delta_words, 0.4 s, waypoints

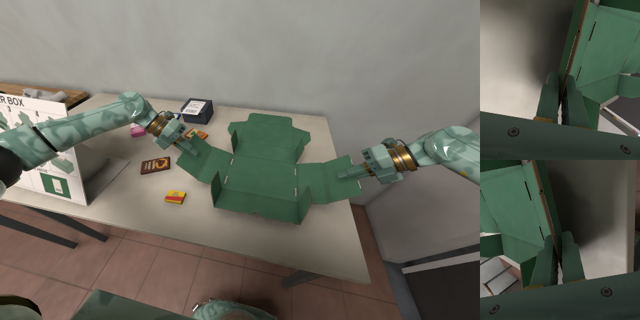R 314 397 288, -66 74 14, 72 68 -15, 7. L -163 398 390, 66 74 -14, 72 -68 -16, 6. Base. Head 12 48. Camera 466, 0 74 67, 100 0 0

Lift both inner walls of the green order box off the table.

R right 4 down 4 near 1 tipleft 1 open 2 L left 4 down 5 away 1 tipright 1 open 2 B500500500
